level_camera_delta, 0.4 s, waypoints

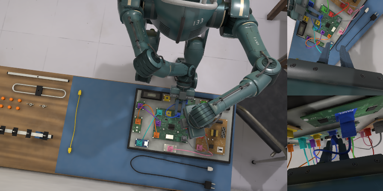R 179 1358 209, -12 50 -86, 99 0 -14, 17. L 175 1088 110, -7 100 -7, 19 -6 -98, 26. Base. Camera 1420, 1 98 21, 100 -1 0

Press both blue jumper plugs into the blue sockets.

R499511499498501499483 L500500500499501499500 B500500500
